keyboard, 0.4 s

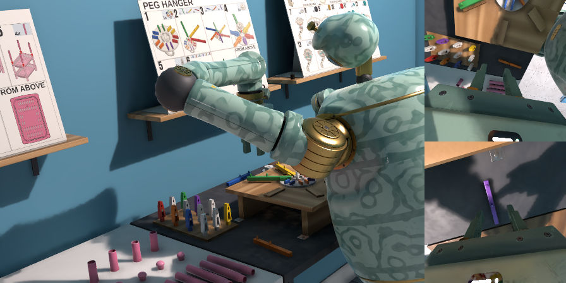R 314 542 1732, -8 99 8, -71 -12 69, 50. L 75 376 1380, -1 100 0, 71 1 -70, 36. Base. Camera 610, -2 24 97, 100 9 0

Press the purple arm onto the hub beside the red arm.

R> d15 f39 w10 e1 x28
